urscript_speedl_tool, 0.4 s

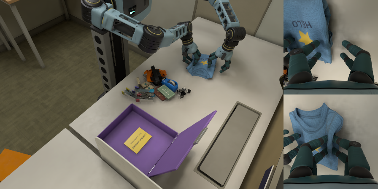R 300 791 906, 36 92 -16, -84 39 38, 1, tips 18 -10 128, 19 7 128, -19 8 128, -19 -10 128. L 419 774 853, -13 99 6, 90 14 -42, 53, tips 19 35 131, 19 -35 131, -19 -35 131, -19 35 131. Base. Camera 1563, 0 77 64, 100 0 0

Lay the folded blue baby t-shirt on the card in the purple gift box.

speedl(in_tool([0.000, 0.000, 0.000, 0.00, 0.00, 0.00]), a=5) # right
rq_move(255) # right
set_thumb([0.000, 0.000, 0.000]) # right
set_index([0.000, 0.000, 0.000]) # right
set_middle([0.000, 0.000, 0.000]) # right
set_ring([0.000, 0.000, 0.000]) # right
speedl(in_tool([0.015, -0.032, -0.008, -0.05, 0.00, 0.00]), a=5) # left
rq_move(132) # left
set_thumb([0.000, 0.000, 0.000]) # left
set_index([0.000, 0.000, 0.000]) # left
set_middle([0.000, 0.000, 0.000]) # left
set_ring([0.000, 0.000, 0.000]) # left
set_base([0.000, 0.000, 0.000])
